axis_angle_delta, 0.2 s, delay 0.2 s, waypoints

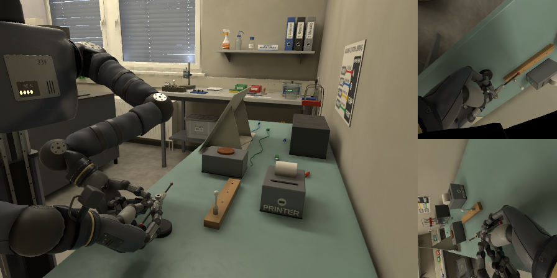R 532 -45 929, -15 99 0, 70 11 -71, 4, tips 14 36 124, 23 54 125, 6 56 124, -10 43 56, -22 42 51. L 492 -19 930, 97 23 1, 2 -12 99, 4, tips 15 -38 124, 24 -55 126, 6 -58 124, -10 -42 56, -22 -42 51. Camera 853 -439 1244, -41 86 -29, 90 44 2

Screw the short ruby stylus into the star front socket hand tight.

right position: 0.0 -0.1 -0.3; rotation: 0.30 0.85 -0.44 0.2; gripper: 0.0; thumb: 0.0 1.3 -0.4; index: -0.1 -0.5 -0.3; middle: 0.0 -0.3 -0.2; ring: 0.0 0.0 0.0; little: 0.1 -0.1 0.1
left position: 0.0 -0.1 -0.1; rotation: -0.97 -0.24 0.04 25.3; gripper: 0.9; thumb: 0.0 0.3 0.0; index: 0.0 -0.3 0.0; middle: 0.0 -0.3 0.0; ring: 0.0 0.1 0.1; little: 0.1 0.2 0.2
